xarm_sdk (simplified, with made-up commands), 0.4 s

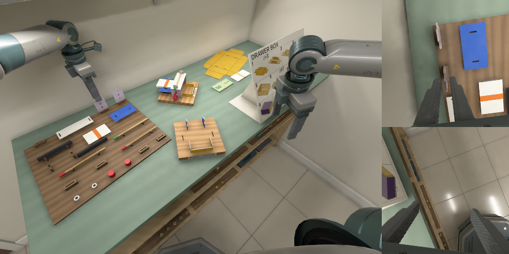R 444 -435 124, -2 -21 -98, -100 9 0, 100. L 798 234 96, 0 0 -100, -86 -51 0, 19. Base. Camera 131 -20 576, 63 -16 -76, -24 -97 0
right.set_servo_cartesian([443.9, -434.9, 124.3, -179.9, -12.0, -95.0])
right.set_gripper_position(664)
left.set_servo_cartesian([798.2, 234.2, 96.5, -179.9, -0.1, -59.5])
left.set_gripper_position(127)
base.move(0.0, 0.0, 0.0)

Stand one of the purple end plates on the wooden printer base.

right.set_servo_cartesian([444.0, -434.8, 124.3, -179.9, -12.0, -95.0])
left.set_servo_cartesian([797.7, 233.7, 77.6, -179.9, -0.1, -59.5])
